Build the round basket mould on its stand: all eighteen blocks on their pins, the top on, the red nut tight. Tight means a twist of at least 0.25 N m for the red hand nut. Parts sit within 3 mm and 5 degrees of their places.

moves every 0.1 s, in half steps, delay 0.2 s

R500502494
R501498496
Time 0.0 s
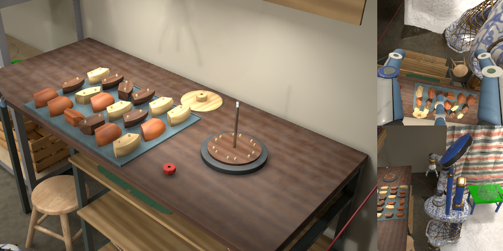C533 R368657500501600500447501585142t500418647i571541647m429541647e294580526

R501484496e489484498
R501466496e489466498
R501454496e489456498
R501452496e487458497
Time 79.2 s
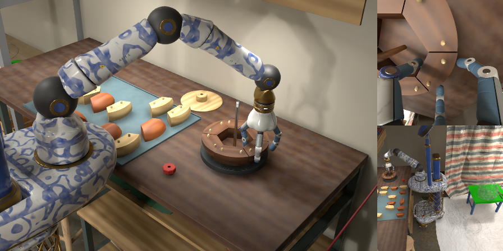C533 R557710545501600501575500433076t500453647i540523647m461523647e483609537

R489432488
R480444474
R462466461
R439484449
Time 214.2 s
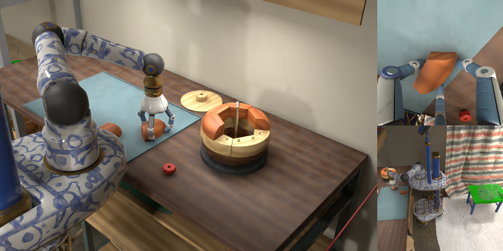C533 R473722586501600501577500436065t500457647i534520646m466520646e393638581

Rt500519495i486486494m511489496
R498496499t500518496m509489497
R498486499i488485495
R498470496
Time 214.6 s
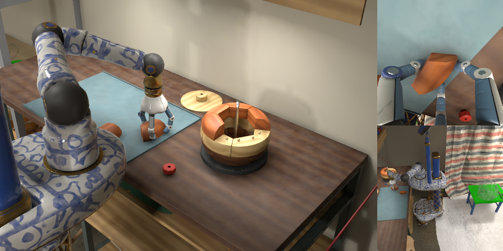C533 R473722586500600501577500436058t500458647i529521646m472519645e393638581

R501442493i489484494m509489496e508478499
R508418488e514468499
R525408471500510500500t500519495i490483494m508488496e530462502
R544410450500522500500e552460508
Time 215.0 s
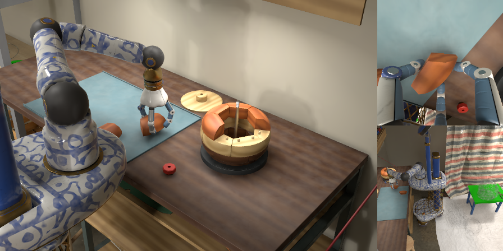C533 R474713585501600501577500436058t500457647i529520646m472519645e392634580

R559414432500538500500e572466512
R567414423500550500500i490484495m507489497e586470514
R573424420497556500500e594476514
R577438421497556500500e604482512
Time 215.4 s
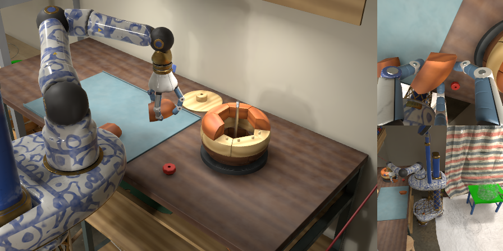C533 R483695575501600502563501423059t500456647i529519645m472518645e398625580

R587464417500556500500i491484495m506489497e618494511
R595484410500558500500e635508507
R602496408498560499500e643516498
R604500413498560499500m505489497e642520487
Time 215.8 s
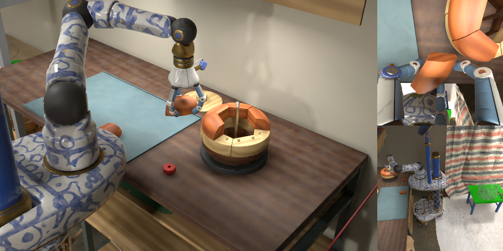C533 R500684558500600501528501404059t500456647i529519645m472518645e418619582

R599502424500550497500e629520478
R592502437500538497500i492484495m504489498e613518472
R578504460501524498500e590520473
R561506479501512498500
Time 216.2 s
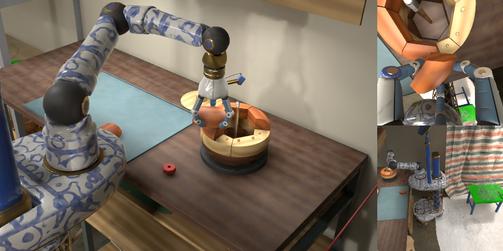C533 R522683541500600500489500401059t500456647i529519645m472517645e445621579

R538506493498504499500
R523502499i493483496m503489498
R510502501500500497500
hold
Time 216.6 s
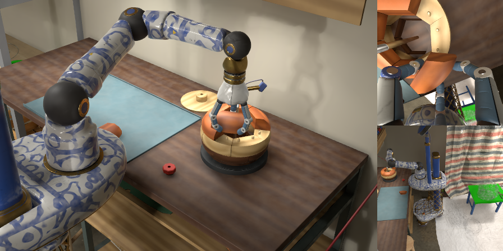C533 R533684537500600500480500402059t500456647i529519645m471517645e459623574

hold
hold
Ri492484496m502488498
R500502497
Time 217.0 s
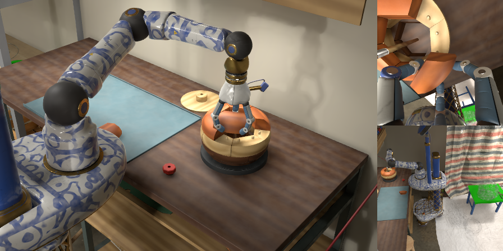C533 R534684537501600500480500402059t500456647i530518646m471517645e460623574

R505512497504492501500
R511524499506484502500
R508532499
R502536501500494500500
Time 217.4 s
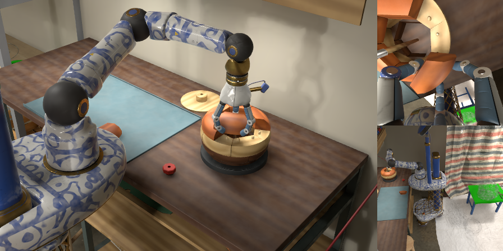C533 R535686537500600501483502401059t500455647i529518646m471517646e461623573

R499532502
R499528504e509530505
R499522502
R497516500
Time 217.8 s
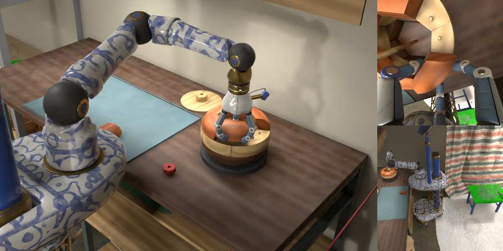C533 R536693538500600502488502401059t500455647i529518646m471517646e463625573

R497512497
R498510496
R500506497
R498502499
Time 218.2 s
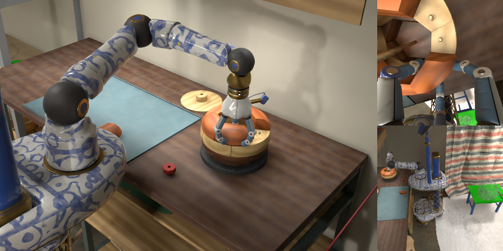C533 R536696538500600502488502401059t500455647i529518646m471517646e463628574

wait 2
Rt500516497i493492497m502492498
Rt500505499i498496499m501497499
Rt500499500i501500500m499500500
Rt500499500m499500500
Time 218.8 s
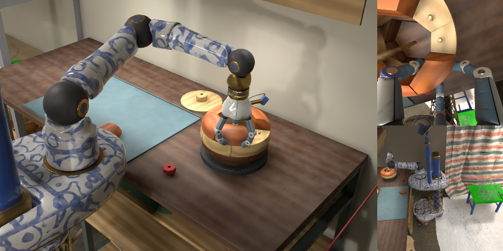C533 R536696538500600502488502401059t500455647i529518646m471517646e463628574

Rt500499500i502500500m498501500
Rt500498500i503500500m497501500
Rt500495500i508503500m493504500
Ri511504501m491505501
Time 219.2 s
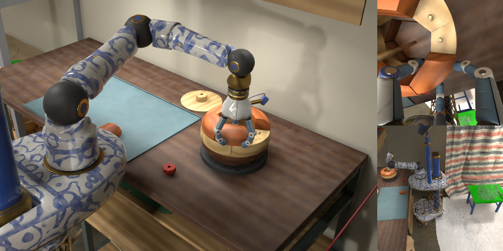C533 R536697538500600502488502401063t500453647i530520646m469518645e463628574

Rt500498500i508503501
Rt500502500
Rt500504500
Rt500504500m499501500
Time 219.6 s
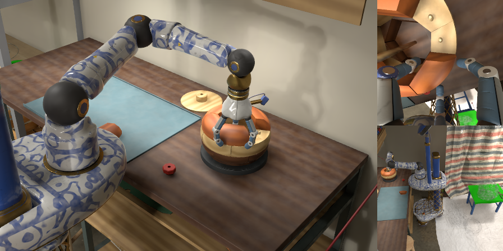C533 R536697538500600502488502401079t500449647i540523647m461522646e463628574

R497496497
R497486497
R500470497
R505452497
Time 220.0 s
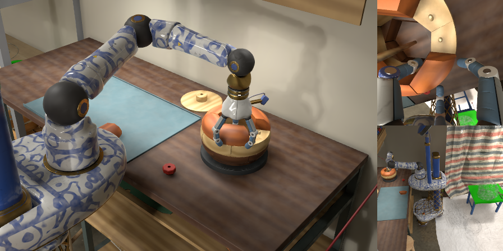C533 R536696538500600502488502401078t500452647i540523647m460523646e463628574

R514440493e515486486
R533450489e537496476
R559470491502498501500e554506465
R584488505502496501500e573516453
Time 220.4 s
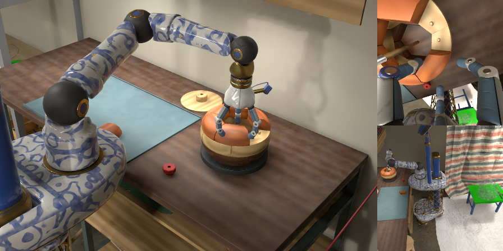C533 R538686538500600502488502401078t500453647i540523647m460523646e463623572

R597498526500492500500e577526448
R593502561501488498500e568530450
R578502593501484498500e561532452
R549502617503480497500e542532468
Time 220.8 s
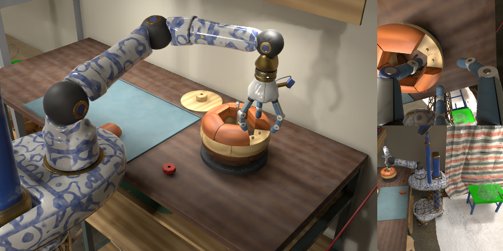C533 R556683541499600501492501400078t500453647i540523647m460523646e476625564

R517502629503476497500
R479502630503474497500
R448502622503474497500
R415502606503474497500e439508563
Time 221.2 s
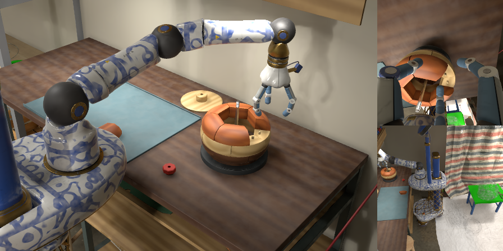C533 R565682565499600501507501400078t500453647i540523647m460523646e483629558

R393500582501476498500
R377500549500476500500
R367500521500476500500
R362500499498476499500e374488549
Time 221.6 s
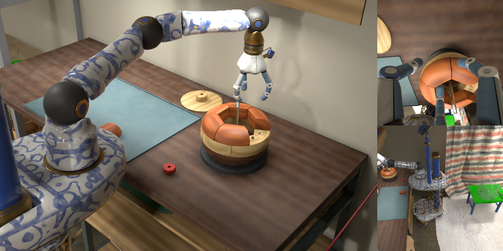C533 R548683585500600502524502403078t500453647i540523647m460523646e468628570

R360500489498474499500e375492536
R362498485497474500500e381492523
R361500482496476502500e382490510
R361508482497476503500e384494502
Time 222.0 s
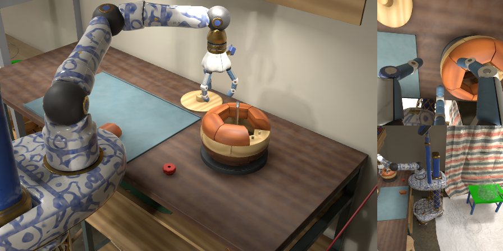C533 R520683586501600502541502409078t500453647i540523647m460523646e439623581

R363520483499474502500e385502495
R366532483499474502500e386510487
R369542483497476500500e390518480
R370546484496476502500e393522473
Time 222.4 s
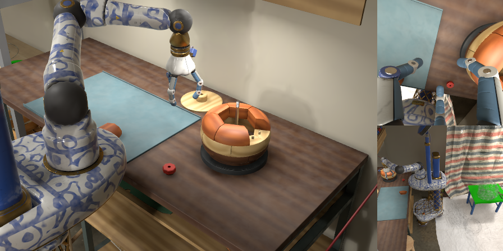C533 R492686583501600502557501418078t500453647i540523647m460523646e411620581

R369546486499476502500e395520461
R369546486499480502500e395524453
R372546486499484502500
R383544485499488502500
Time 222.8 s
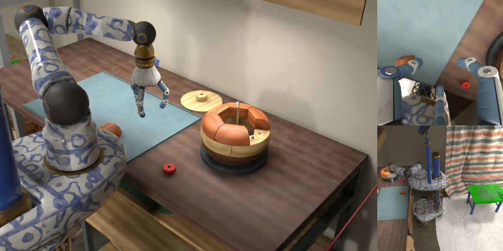C533 R465695580501600502570501429078t500453647i540523647m460523646e385622574

R396540485499490502500
R421534489e454524462
R443530492e473524479
R466524497
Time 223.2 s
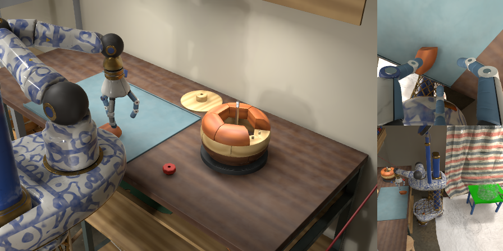C533 R442704578501600501576500435078t500453647i540523647m460523646e363626559

R481516497
R491508498
hold
hold
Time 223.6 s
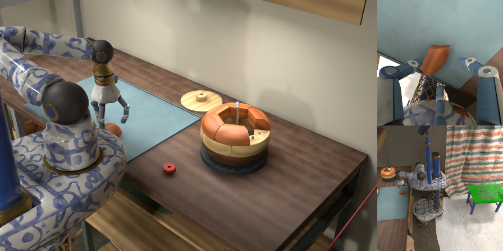C533 R435708577500600501576500435078t500453647i540523647m460523646e357629553

hold
R496518499
R491536498501498498500
R494552498e509534524
R495556496e513538528
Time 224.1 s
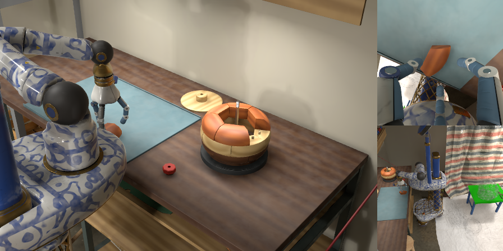C533 R435710577500600501576501435078t500453647i540523647m460523646e356630553

R498552499e515536529
R498538499e513528525
R497520497
hold
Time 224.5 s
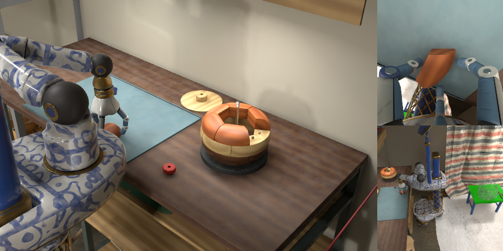C533 R434720577501600501576500435078t500453647i540523647m460523646e356636554

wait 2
Rt500506500i496498500m504497501
Rt500510500
R498502499t500505500i495498500
Rt500498500i499500500m504497500
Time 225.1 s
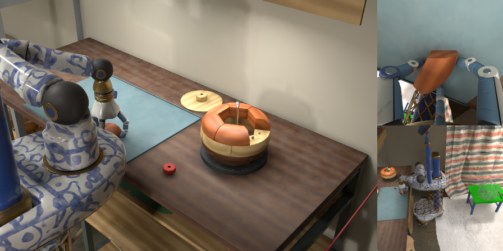C533 R434723577501600501576500435076t500454647i540523647m460523646e356637555

Rm505497500
hold
Rm505497500
hold
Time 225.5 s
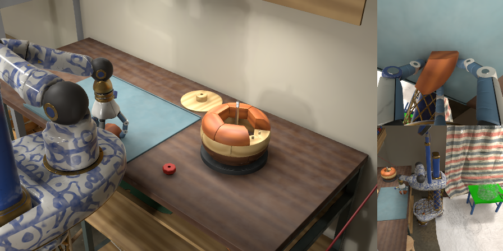C533 R434723577500600501576500435071t500456647i537522647m462522647e356637555

Rt500507498i493495498m507496498
Rt500513497i485491496m514492496
Rt500518496i479488494m520488494
Ri484489495
Rt500519496i488488496m515486495
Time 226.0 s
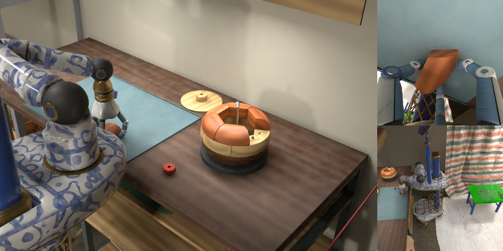C533 R434723577500600501576500435064t500458646i533521646m467520646e356637555

R498500499t500518496i491488497m512485495
R498492499
R498480499
R500458497i491488496m511484495
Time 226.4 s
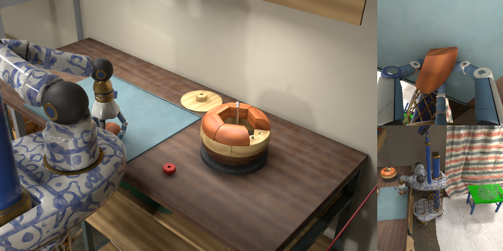C533 R434723577500600501576500435058t500457646i528519645m472520646e356637555

R504434498e515468508
R520424502i492487496m510483495e527466521
R544434504e548472545
R576446508e577474573
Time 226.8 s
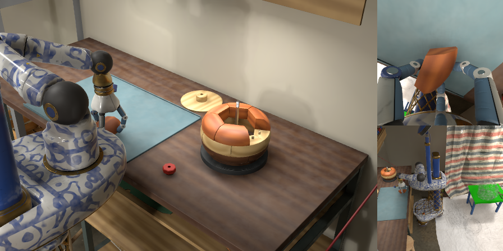C533 R435714577500600501576501435058t500457647i528519646m471519646e356632553

R606452510e602480593
R623452512t500520495i494488496m510483494e624480596
R628452512e633480585
R625452512500502500500e634484572
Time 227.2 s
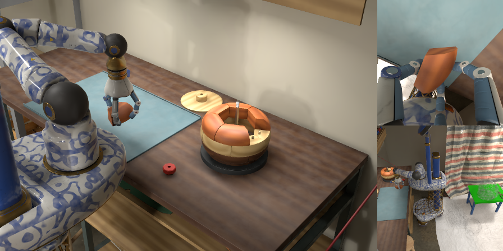C533 R449702579500600501576501435058t500456647i528518645m471518646e368626563

R625452512i495488497m509484494
R627454513
R627456510i496488498m508483495
R630464510e639504527
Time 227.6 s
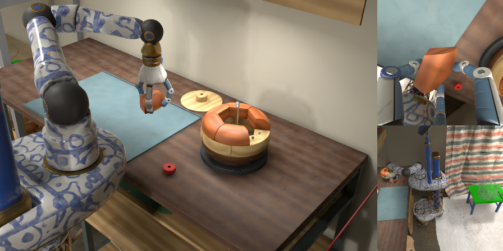C533 R476692582500600501576501435058t500456647i528518645m471517646e393621577

R631476511
R633490513
R633498513i497488497m508484495e647526496
R633500513e648536486
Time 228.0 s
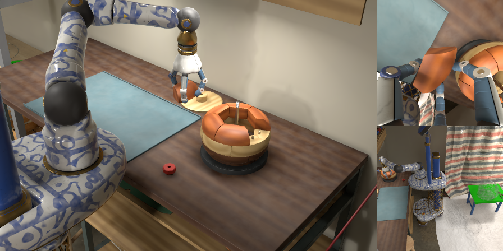C533 R504684584500600500576500435058t500455647i528517646m471517645e420619582

R634502511501502498500
R630504500
R629504483i497487497m508485495
R619504458e641538424
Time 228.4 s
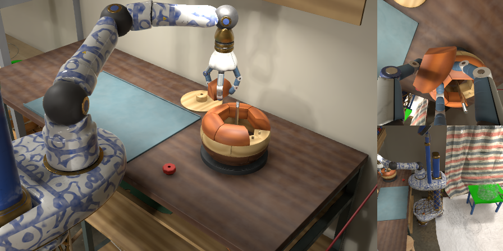C533 R532683587500600499575500434058t500455647i528517645m471517645e449623579

R605502430e625536418
R580504403e596528427
R554502385
R522502378
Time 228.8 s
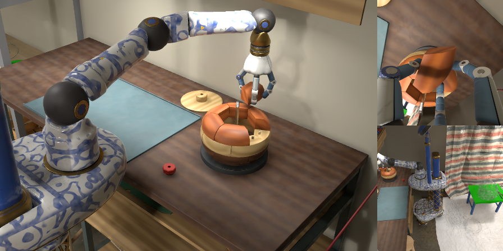C533 R558683578500600499575499434058t500455647i529517645m471517645e476628565

R491502386
R470502410
R459502437e483498517
R462502461
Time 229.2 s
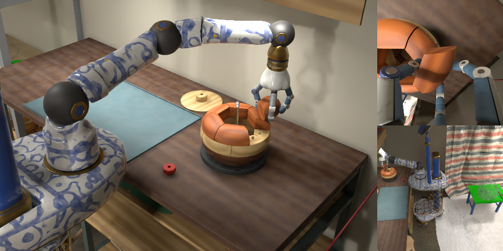C533 R565683554501600501575500434058t500455647i529517645m471517645e481626559

R473504479
R484502488
hold
R494500498
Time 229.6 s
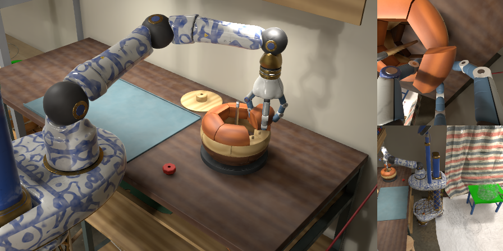C533 R559684545501600501575500434058t500455647i529517645m471517645e477623562

hold
hold
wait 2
Ri498488498m508485496
R496502499
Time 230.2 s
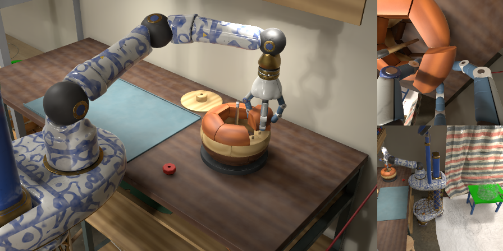C533 R558684544501600500575499434058t500455647i529517645m471517645e476623563

hold
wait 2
R491512492504512498500
R488526487507522498500
R489534491506516500500
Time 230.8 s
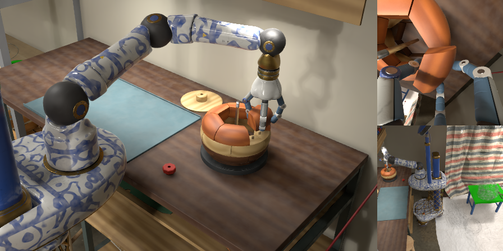C533 R557684545501600500575499434059t500455647i529516646m471517645e476623563

R494536498
R493534502e508532507
R492526501
R494520500500502500500
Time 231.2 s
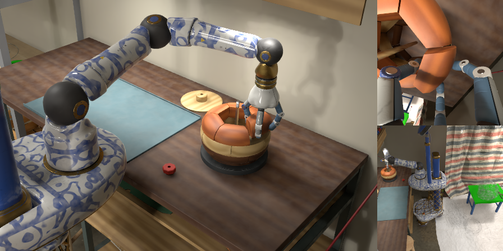C533 R556691543502600504568502427059t500455647i529516646m471517645e475624564

R497516497
R498514499500500500500
R497510497
hold
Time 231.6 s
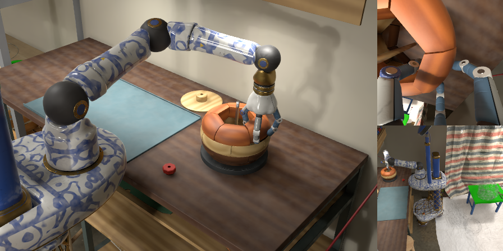C533 R555695544501600503568502426059t500455647i529516646m471517645e475627565

R497502497
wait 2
Rt500517497i498491498m506489497
Rt500506499i499497499m502496499
R498500499t500499500i501500500m499500500
Rt500499500i501500500m498500500
Rt500499500i502501500m498500500
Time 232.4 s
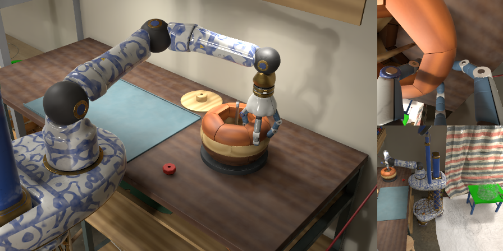C533 R555697544501600503568502427060t500454647i530517646m472518645e475628565

Rt500498500i503501500m498500500
Rt500496500i504502500m496501500
Rm496502500
Rt500499500i502501500m497501500
Rt500502500i506503501m494503501
Rt500504500i505503501
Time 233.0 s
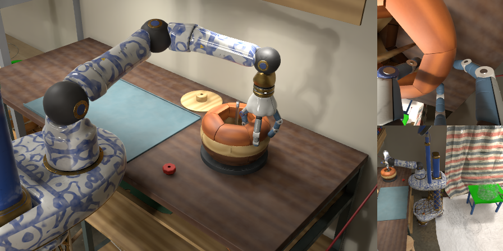C533 R555697544501600503568502427069t500449647i534519646m467520646e475628565

Rt500504500m495502501
R497498497i502502500
R497484497
R498468499
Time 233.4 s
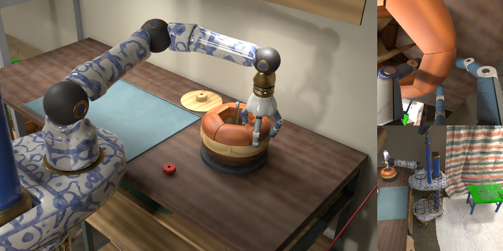C533 R555697544501600503568502427075t500452647i539522647m462522647e475628565

R503448500
R510438506e515490483
R528450522500498500500e527504476
R542470543501496498500t500501500e539518471
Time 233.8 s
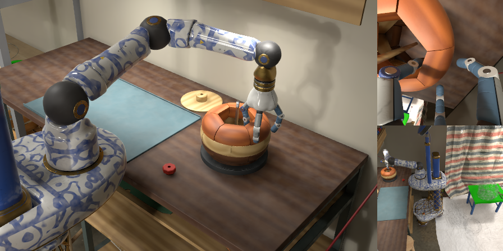C533 R556690544501600503568502427076t500453647i540523647m461522647e475624564

R544490571504490498500
R532498597505484497500
R500500618505476494500
R470500628507472492500e478518528
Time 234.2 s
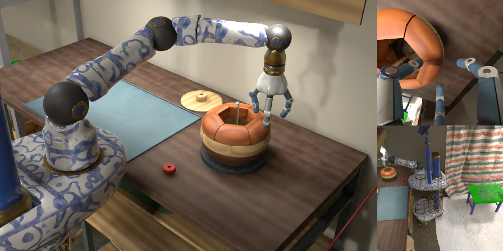C533 R563683553502600504570502429075t500454647i540523647m461522647e480625560

R443500628507468492500e456512544
R430502622507468492500e445508547
R427500617508468491500e442506545
R425500615505468491500e443508538
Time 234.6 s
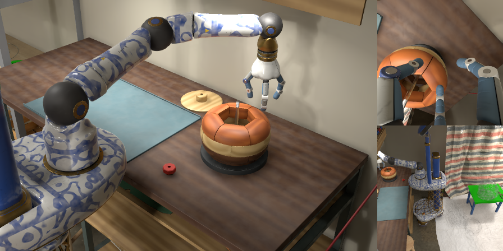C533 R560683579504600508583501444075t500454647i540523647m461522647e474625565

R425510613505468491500e448514534
R421524611505468491500e450522533
R423542606505468491500e455532530
R423554603505468491500e459542528
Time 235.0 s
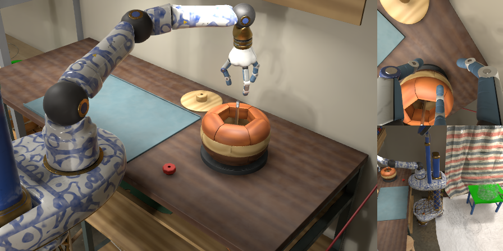C533 R545683604508599513593497464075t500454647i540523647m461522647e459624575

R426560600504468490500
R425562597504470490500
R429558590504476493500
R436552579502484494500e492552512
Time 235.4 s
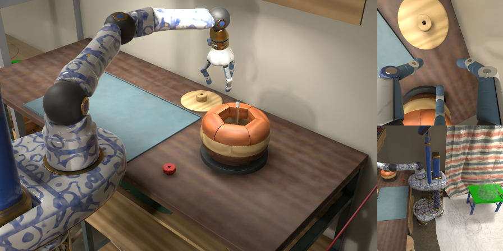C533 R530693626511598517599491486075t500454647i540523647m461522647e446630582

R451546558501490496500e502552507
R466540539e511544502
R480528520503498500500e520532499
R489518506
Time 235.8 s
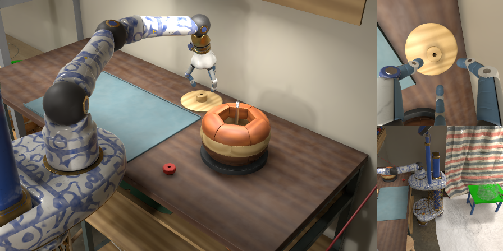C533 R518704644513597520599486499075t500454647i540523647m461522647e439637585

R494510500
hold
hold
hold
